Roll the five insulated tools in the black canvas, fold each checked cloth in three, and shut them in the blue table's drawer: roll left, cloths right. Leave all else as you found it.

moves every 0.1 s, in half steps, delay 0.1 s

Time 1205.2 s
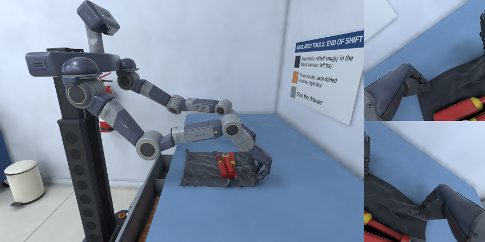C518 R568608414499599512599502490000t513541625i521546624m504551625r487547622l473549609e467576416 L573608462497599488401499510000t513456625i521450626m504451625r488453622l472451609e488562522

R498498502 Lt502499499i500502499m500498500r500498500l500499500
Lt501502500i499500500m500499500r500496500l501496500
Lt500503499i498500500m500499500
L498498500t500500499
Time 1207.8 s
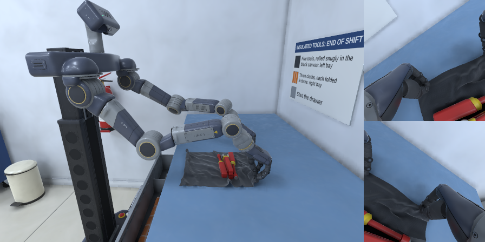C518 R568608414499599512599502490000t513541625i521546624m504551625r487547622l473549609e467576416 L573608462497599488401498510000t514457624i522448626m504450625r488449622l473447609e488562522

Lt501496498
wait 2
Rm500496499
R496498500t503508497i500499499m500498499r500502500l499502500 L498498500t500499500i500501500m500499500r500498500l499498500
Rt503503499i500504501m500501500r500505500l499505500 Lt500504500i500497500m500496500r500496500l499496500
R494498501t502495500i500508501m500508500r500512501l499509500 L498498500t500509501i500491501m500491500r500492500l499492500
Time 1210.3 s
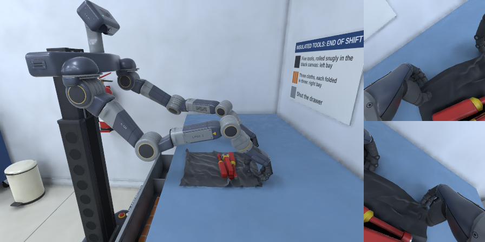C518 R567610414499599512599502490024t515527625i521566625m504566625r487567622l472568609e466577416 L574610462497599488401498510028t515475625i521432626m504431625r488431622l472429609e487562521

R498516500 L496516500
R498512500 L498510500
R498508500 L498506502
L496504502
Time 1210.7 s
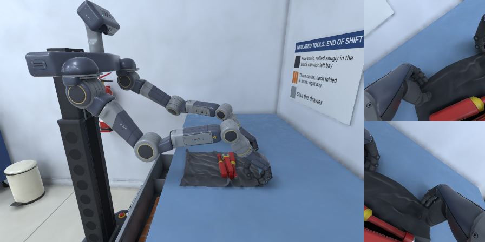C518 R567614414499599512599502490024t515527625i521566625m504566625r487567622l472568609e465578416 L574614462497599488401499510028t515475625i521432626m504432625r488431622l472429609e487563520

Rm500501501
Rm500502501
hold
Rt500505500i500496500m500498501r500496500l500495500 Lt500494500i500505500m500503501r500504500l500504500
R496504502m500497501r500495500 L494502503m500504501r500505500l500505500
R494504503t500505500i500495500m500496501r500495500l500494500 L492504503t500494500i500506500m500504501r500505500l500505500
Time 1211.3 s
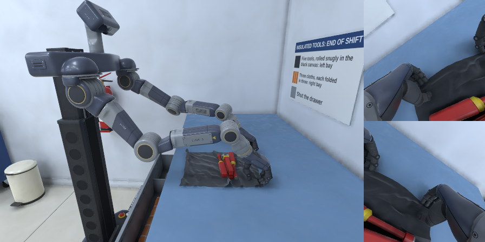C518 R567614414500599512599501490022t515528625i521565625m504565625r487566622l472567609e465578416 L574614462498599488401499510026t515474625i521433626m504433625r488432622l472430609e487563520

Rt500505500i500495500m500496501r500495500l500495500 L490504503t500494500i500506500m500505500r500505500l500505500
R494502501t500505500i500495500m500496501r500495500l500494500 L490504503t500495500i500506500m500504501r500505500l500505500
Rt500505500i500495500m500496501r500495500l500494500 L492504503t500495500i500506500m500504501r500505500l500505500
R494504501t500505500i500495500m500496500r500495500l500494500 L492502503t500495500i500506500m500504501r500505500l500505500
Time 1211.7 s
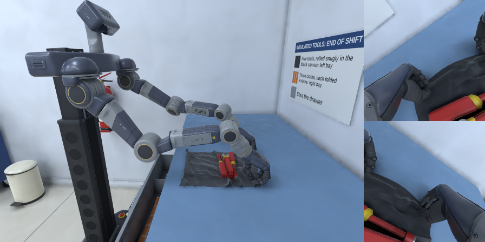C518 R567614414500599512599501490009t515535625i521559625m504558625r487559622l472560609e465578416 L573614462498599488401499510010t515466625i521441626m504440625r488439622l472437609e486564521

Rt500505500i500495500m500496500r500495500l500494500 L490504503t500494499i500506499m500504500r500505500l500505500
Rt500505500i500494500m500496501r500495500l500494500 L490504501t500494499i500507499m500505500r500505500l500505500
R494502501t500506500i500494500m500497501r500495500l500495500 L490504501t500494500i500506499m500504500r500505500l500505500
Rt500506499i500493498m500496500r500495500 L490502503m500504501r500506500l500505500
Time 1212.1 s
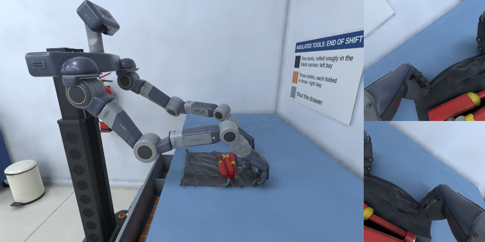C518 R566614414500599512599501490000t515540625i521553626m504552625r487552622l472552610e464579416 L572614462498599488401499510000t515461625i521447626m504446625r488445622l472444609e486565522

Rt500507499i500495499m500498500 Lt500497499m500504500r500506500l500506500
Rt501511496i499493498m500498499 L496504502i500504499m500505500
Rt502519493i498489496m500496498 Lt501492497i500505498m500501499
Rt502525489i498486494m500495497 Lt502483495i499508497m500501499
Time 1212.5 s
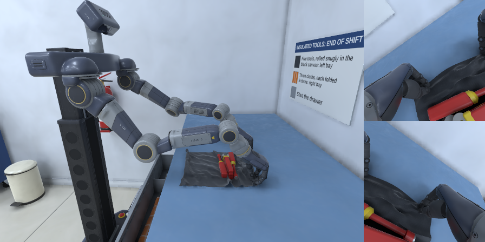C518 R566614414500599512599501490000t515540626i522551626m504550625r487547622l472549610e464579416 L571614462498599488401499510000t514462626i521449626m504450625r488452622l472450609e486565523

Lt502476492i498511496m500503498
Rt503524490 Lt503474490i498512495m500504498
hold
hold
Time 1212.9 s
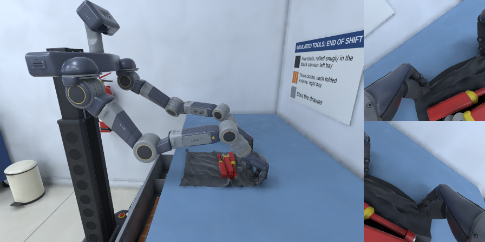C518 R566614414500599512599502490000t515541625i521552626m503550625r487547622l472549610e464579416 L571614462498599488401499510000t514460625i520449626m504450625r488453622l472451609e486565523

R496500500 L496500502
R496496500 L496496502
R494488501500500498500 L496490502
R492482501 L494482503500500498500
R490478501 L490476503
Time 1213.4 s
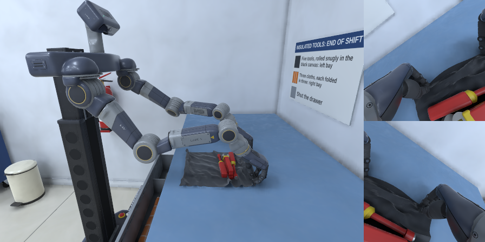C518 R565612414500599512600501490000t515541625i521552626m503550625r487547622l472549610e464579416 L571613462497599488401499510000t514460625i520449626m503449625r488453622l472451609e486565523

R488474503500500498500 L488476501500500498500
R486474503500500496500 L486478501500500496500
R484476502500500496500 L486478503499500494500
R484476502499500494500 L484478502499500494500
